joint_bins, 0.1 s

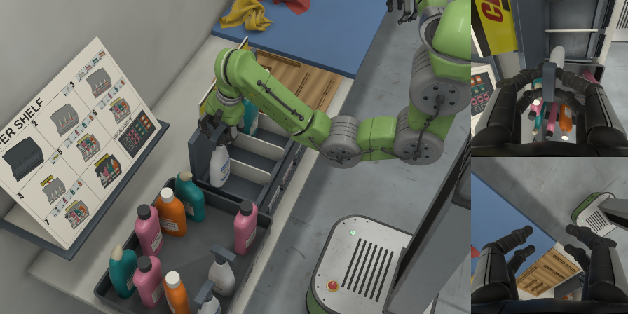R joints 63 -28 83 54 127 138 -71, 250 -538 211, 0 0 -100, -70 71 0, 50, tips 19 -33 146, 18 33 147, -18 33 147, -18 -33 146. L joints 10 -1 53 78 108 165 96, 534 262 292, 20 -1 -98, -98 2 -20, 14, tips 19 14 146, 18 -16 146, -18 -16 145, -18 15 146. Torso joints 833. Base. Camera 125 1020 1311, 26 -55 -79, -90 -43 0

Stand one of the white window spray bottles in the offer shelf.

128 128 128 128 128 128 128 101 128 128 128 128 128 128 128 128 128 128 128 128 124 131 125 128 127 128 132 1 128 128 128 128 128 128 128 128 128 128 128 128 128 128 128 128
